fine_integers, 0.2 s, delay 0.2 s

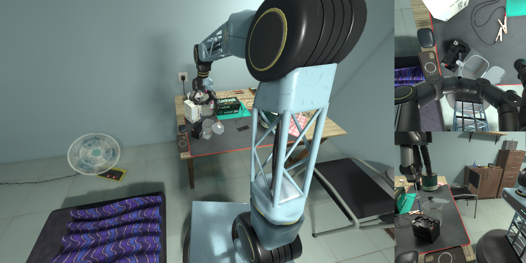R 684 202 1007, -1 1 -100, 9 -100 -1, 0, tips 0 -12 158, 30 95 176, 0 6 160, -30 94 176. Base. Head 2 48. Camera 19 206 1496, 67 2 -74, 3 -100 0
68351,20163,100703,-31256,-1419,174,0,0,-1223,15793,3034,9489,17617,0,647,16003,-3034,9417,17611,0,0,0,339,8393

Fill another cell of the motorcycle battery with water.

68320,20171,100137,-31257,-1420,177,0,0,-731,15497,3034,9481,17623,0,-145,15595,-3034,9426,17604,-12,1,2,353,8392
